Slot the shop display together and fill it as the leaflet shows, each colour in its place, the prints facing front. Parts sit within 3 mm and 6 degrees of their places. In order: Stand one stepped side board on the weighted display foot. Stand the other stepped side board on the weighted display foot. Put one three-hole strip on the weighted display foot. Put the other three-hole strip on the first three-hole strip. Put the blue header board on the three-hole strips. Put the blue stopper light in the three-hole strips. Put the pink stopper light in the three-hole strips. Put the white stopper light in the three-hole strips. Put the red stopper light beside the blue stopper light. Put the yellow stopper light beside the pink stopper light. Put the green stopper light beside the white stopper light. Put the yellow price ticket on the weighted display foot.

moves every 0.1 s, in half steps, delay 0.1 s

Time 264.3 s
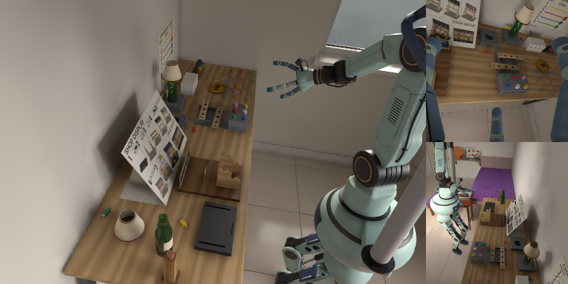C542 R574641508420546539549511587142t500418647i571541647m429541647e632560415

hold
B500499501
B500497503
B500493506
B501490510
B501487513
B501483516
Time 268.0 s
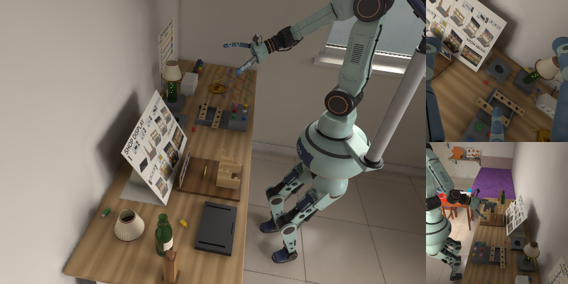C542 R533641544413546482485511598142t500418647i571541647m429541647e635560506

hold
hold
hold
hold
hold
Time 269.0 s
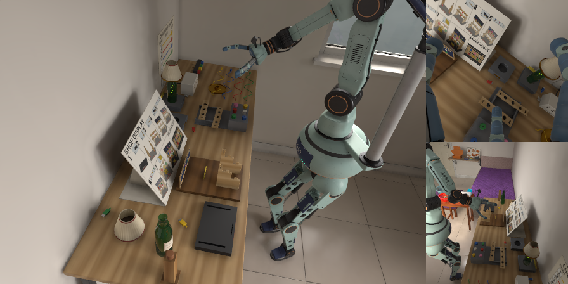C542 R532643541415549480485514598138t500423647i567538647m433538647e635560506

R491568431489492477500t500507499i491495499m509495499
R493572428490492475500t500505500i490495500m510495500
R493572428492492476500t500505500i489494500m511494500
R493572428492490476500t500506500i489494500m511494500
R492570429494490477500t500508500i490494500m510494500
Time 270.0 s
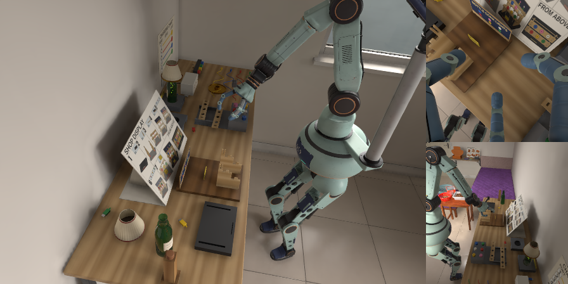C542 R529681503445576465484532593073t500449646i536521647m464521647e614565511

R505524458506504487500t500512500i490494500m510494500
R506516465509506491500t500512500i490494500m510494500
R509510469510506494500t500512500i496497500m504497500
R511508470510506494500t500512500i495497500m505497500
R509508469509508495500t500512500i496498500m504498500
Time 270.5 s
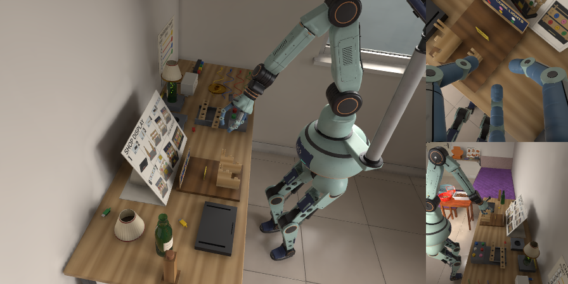C542 R530688492452583472491527596040t500466647i522513647m478513647e612566506

R509510469508508497500t500502499i494497498m506497498
R510510471508508497500t500509496i484491493m516491493
R508508470510508498500t500503499i497498499m503498499
R508508470509508500500t500509497i492496496m508495496
R508508470509508500500t500499503i508505504m492505504
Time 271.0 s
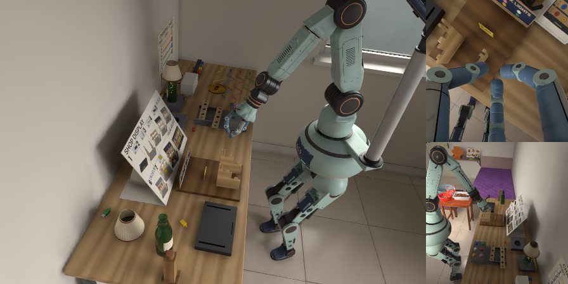C542 R532690484453587483499519598014t500480644i511506643m489506643e612566502

R511508470511508501500t500498502i507504503m493504503
R509508469508508502500
R508508470507508504500
R508510470507506504500
R509508469507506504500
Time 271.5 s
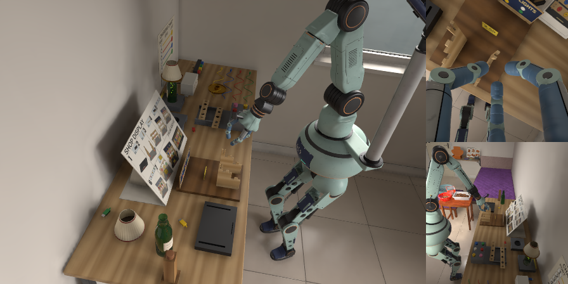C542 R535692476451587494507511599026t500479646i518510646m482510646e612567497

R508508470509506504500
R510510471506504505500
R511510470505504507500
R508508470505504507500
R508508470505502504500
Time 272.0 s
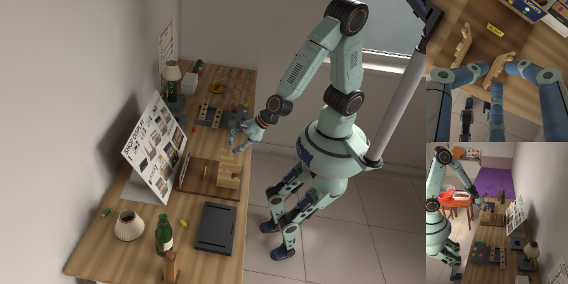C542 R537695468447585502511505599026t500479646i518511646m482511646e610569490

R508508470504502506500
R510510471504502506500
R511510470504502506500
R510508471504500506500
R510510471503500508500
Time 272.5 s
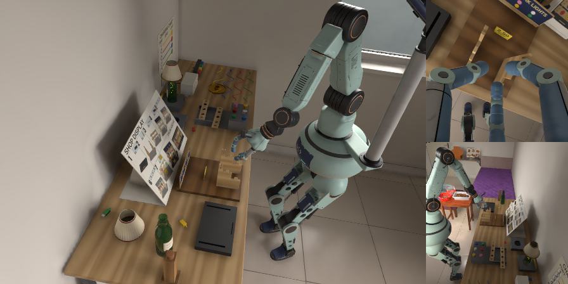C542 R539697460442581507514501599026t500479646i518511646m482511646e608571484

R507508472503500508500
R505506480501502507500
R503504488501504507500
hold
hold
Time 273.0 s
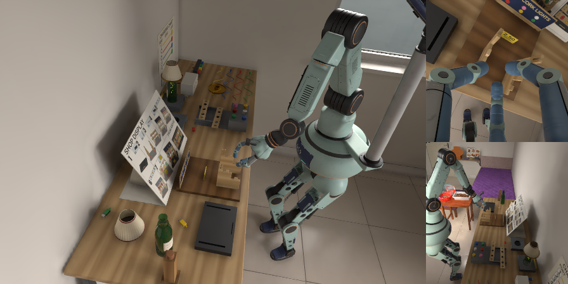C542 R541699454437577509515500599026t500479646i518511646m482511646e607574477

hold
R495518496
R491534491
R487542491
R487544494
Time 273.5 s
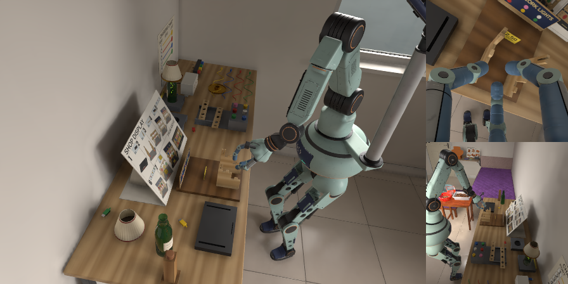C542 R540703453437577510515500599026t500479646i518511646m482511646e604576475

R487544498
R487546500
R487548500
R485544499
R486538502
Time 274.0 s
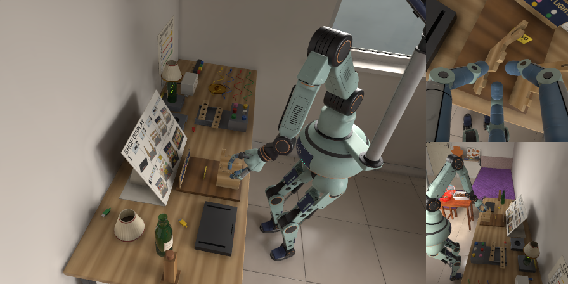C542 R536715452437577510515500599026t500479646i518511646m482511646e595586468

R490530502
R494522499
R496514498
R497508501
R499504502
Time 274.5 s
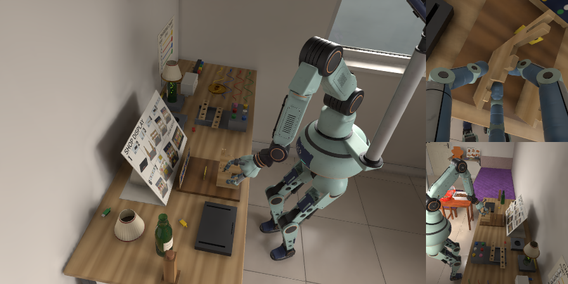C542 R533723452437577510515500599026t500479646i518511646m482511646e590592465

R500502500
hold
Rt500504500i496498500m504498500
hold
Rt500504500i496498500m504498500
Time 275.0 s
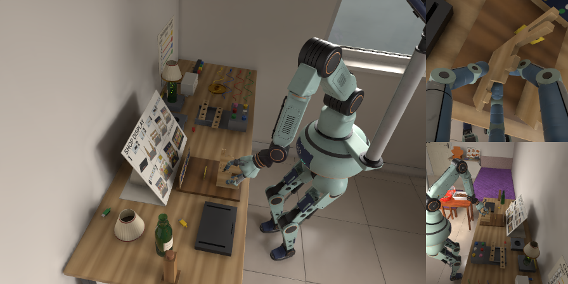C542 R533724452437577510515500599023t500480646i517510647m483510647e589593465

Rt500504500i496497500m504498500
Rt500504500i496498500m504498500
Rt500504500i496497500m504497500
Rt500504500i496498500m504497500
Rt500502500i496497500m504497500
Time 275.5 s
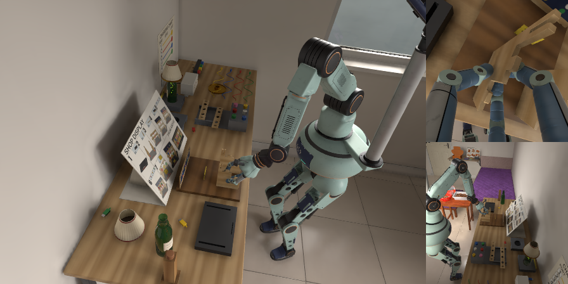C542 R533724452437577510515500599010t500486647i511507647m489506647e589593465

Rt500499500i495497500m501500500
Ri495497500
Ri494496499
Rt500507497i493495495m508495496
Rt500517492i483489487m519488488
Rt500525485i475484477m528483477
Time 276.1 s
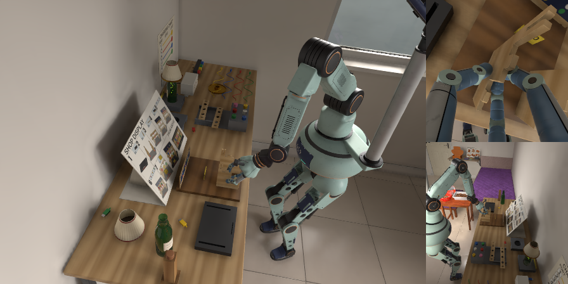C542 R533724452437577510515500599005t500485647i505504647m491506646e589593465

Rt500525484i474483475m528483475
Ri473483475m527484476
Rt500524485
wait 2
R500492500
R500480500
R500470500
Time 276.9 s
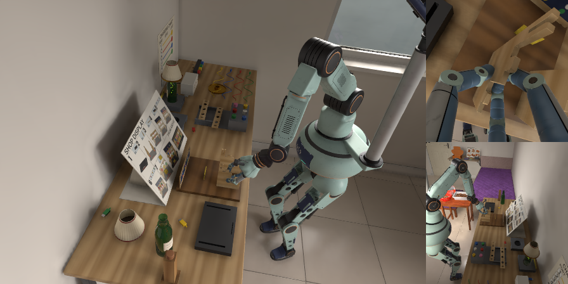C542 R533723452437577510515500599000t500488646i504504646m494504645e590592465

R500466496
R494470472502500501500
R486476446504502500500
R480486423506502501500
R474492407508500502500
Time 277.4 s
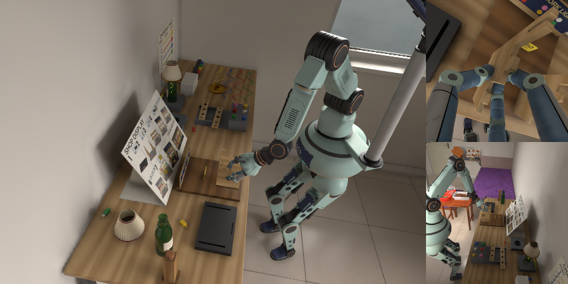C542 R532715446437576511516499599000t500488646i504504646m494504645e594588466

R473496400508500502500
R474496398508500502500
R475496401508500502500
R475496401508500502500
R473496400505500503500
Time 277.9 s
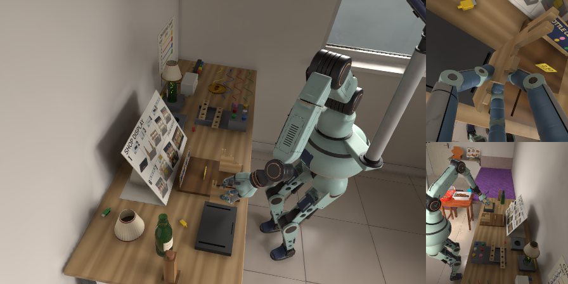C542 R524713420436575518517491598000t500488646i504504646m494504645e595598452

R474496403505500503500
R476498408505500503500
R478502413505500503500
R484506428504498502500
R487508445
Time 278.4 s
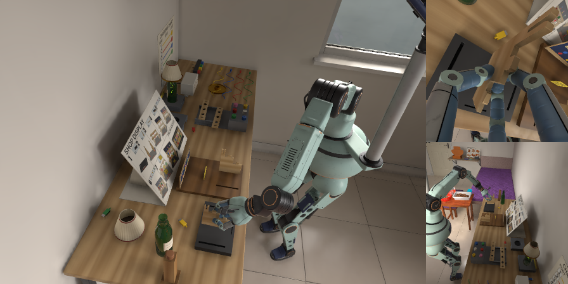C542 R518713394435573523518485597000t500488646i504504645m494504645e595616439

R492508462
R495506478
hold
hold
hold
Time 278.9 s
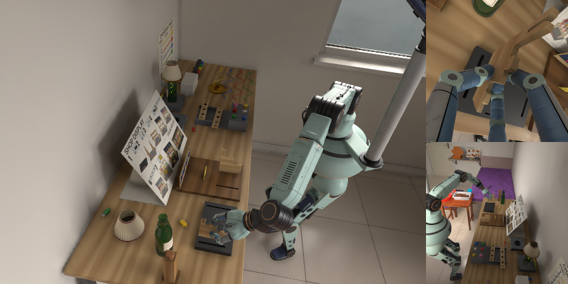C542 R516715385435572523517484597000t500488646i504504645m494504645e595625434

R501502498
R501504494497498501500
R503504490
R502506492
R499508493
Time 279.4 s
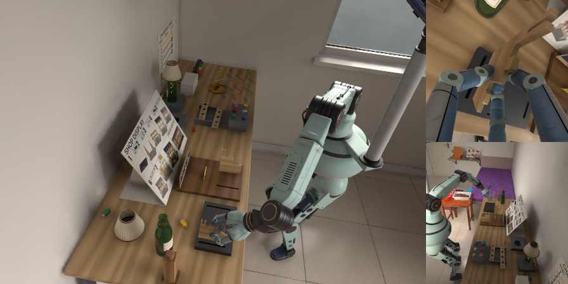C542 R516715384434572522516486598000t500488646i504504645m494504645e596625434

R499508493
R498510495
R499510497
R501510498
R499506497
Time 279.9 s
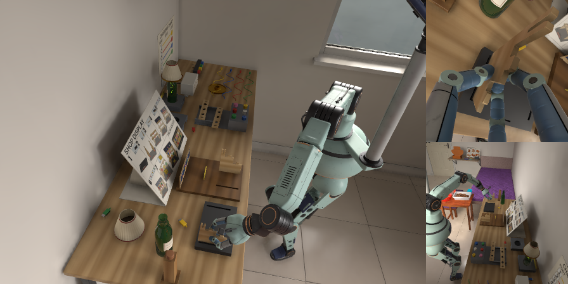C542 R516718382435572522516486598000t500488646i504504645m494504645e596629433

R499504497
R499502497497500501500
R501502498496500500500
R503502504493500501500
R504502506487500503500
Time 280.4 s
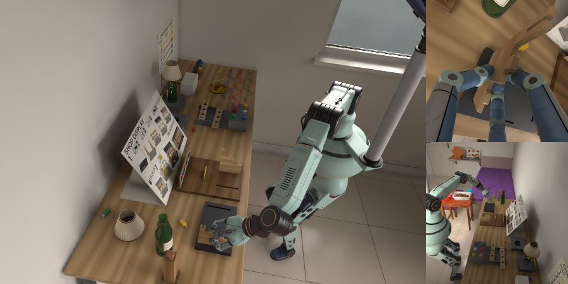C542 R516719382434573520516487598000t500488646i504504646m494504645e595630433

R505502509486500502500
R506502510487500500500
R505504509490500497500
R502502505492500494500
R498506504494500495500
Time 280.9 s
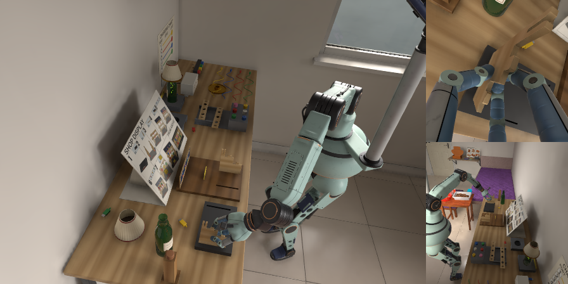C542 R517720384434574512516498599000t500488646i504504646m494504645e595622436

R496508503495500496500
R496508503
R497510501
R497512501
R499510502
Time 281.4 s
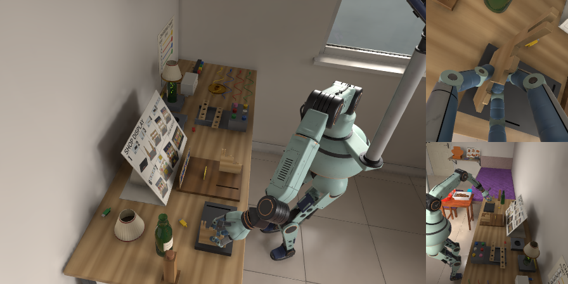C542 R516722384436576510516501599000t500488646i504504645m494504645e594622437

R500506500
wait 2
Rt500520489i478486481m522486482
Rt500508496i491494494m509494494
Rt500499500i501500500m499500500
Rt500497500i502501500m497501500
Rt500496500i504502500m496502500
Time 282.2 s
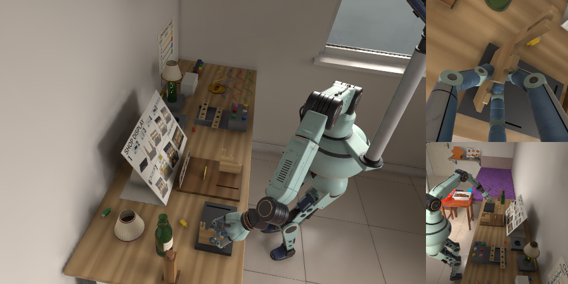C542 R516723384436576510517501599003t500487646i506504646m494505645e593623437

Rt500492500i510505500m492504500
Rt500492500i510505500m492504501
Rt500497500
Rt500501500i504502501m496502501
hold
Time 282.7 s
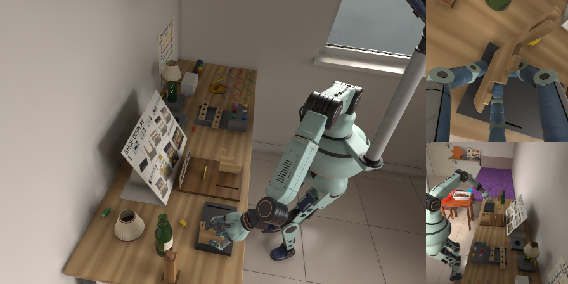C542 R516723384436576510517501599023t500478646i516509646m485509646e593623437

hold
hold
R504488500
R509474500
R516454499
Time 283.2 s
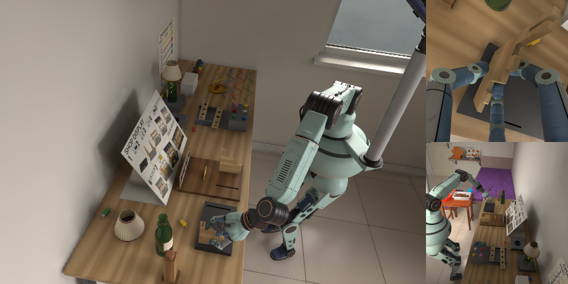C542 R517722384436576510516501599024t500480646i517510647m483510646e594622437

R521438497
R532428498
R539430508t500499500i501500500m498501500
R533452536501500498500
R524480565
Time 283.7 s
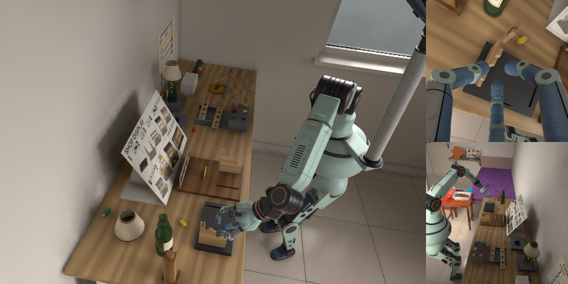C542 R524706385436576509516502599024t500480646i517510647m483510646e599609440

R516498581
R514504589502502496500
R516504590
R514504589499500497500
R514504589499500497500
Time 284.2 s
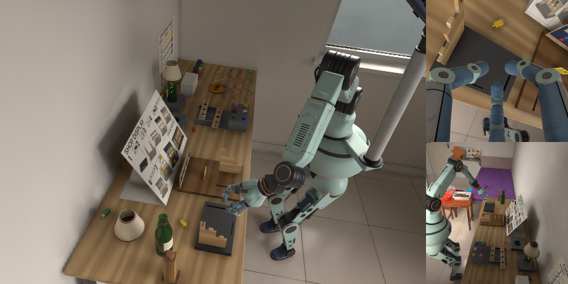C542 R529704406437577510516501599026t500479646i518510647m481511646e600594452

R514504589502500496500
R514504589
R514504589502502496500
R516504590
R517504588501500498500
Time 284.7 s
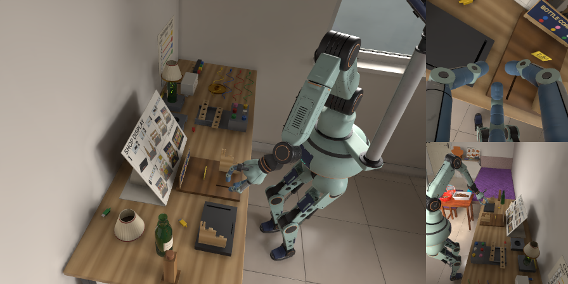C542 R533705431439579509516501599026t500479646i518510647m481511646e601584464

R515504588501500498500
R514506589500500496500
R514506589
R514504589
R514504585501502498500
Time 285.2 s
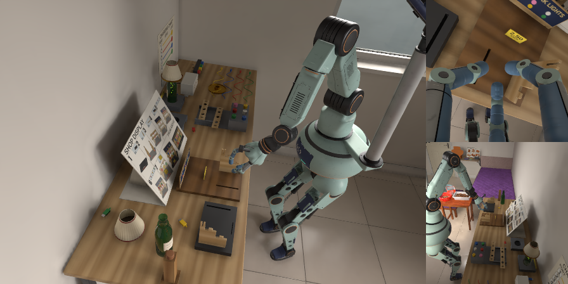C542 R538707455441580509516501599026t500479646i518510647m481511646e601578475

R513504578
R509504558501500498500
R507502537
R505500518
R502500505
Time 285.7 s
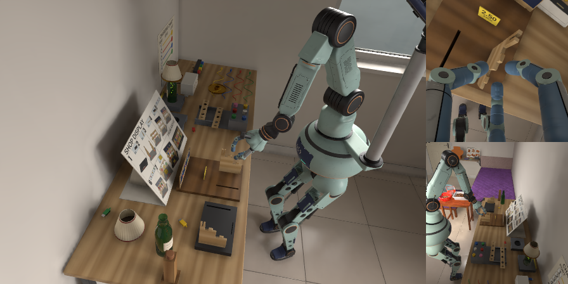C542 R541708473442581509516500599026t500479646i518510647m481511646e600575484

hold
hold
R493516501
R490534502
R487544503
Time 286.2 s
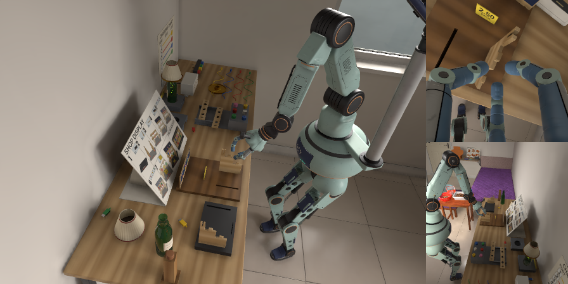C542 R540710474442581509516500599026t500479646i518510647m481511646e599576484

R487542503
R490542502
R490540502
R491532500
R494522499
